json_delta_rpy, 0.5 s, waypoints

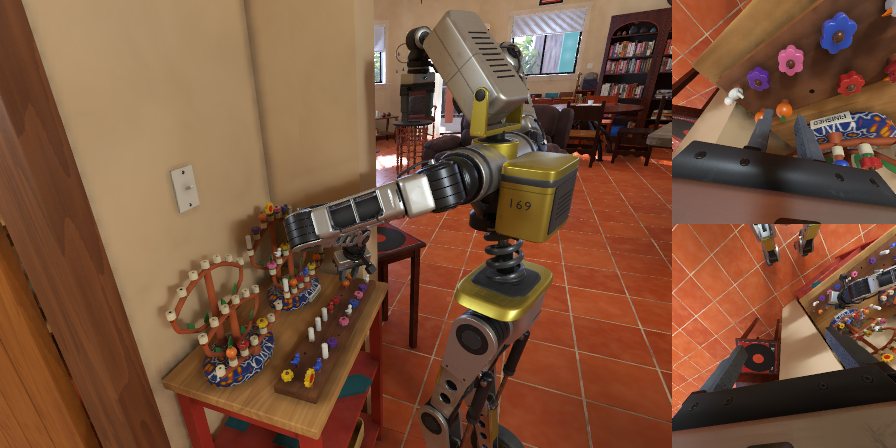R 327 -97 1329, 0 0 -100, 0 100 0, 110. L 421 140 836, 40 -14 -91, 34 94 0, 31. Base. Camera -334 864 1456, 68 -62 -38, -69 -72 -6

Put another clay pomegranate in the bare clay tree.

{"right": {"position": {"x": 0.5, "y": -0.4, "z": 0.2}}, "left": {"position": {"x": 15.7, "y": -5.7, "z": -35.6}, "rotation": {"roll": 0.0, "pitch": 0.1, "yaw": -0.1}}}
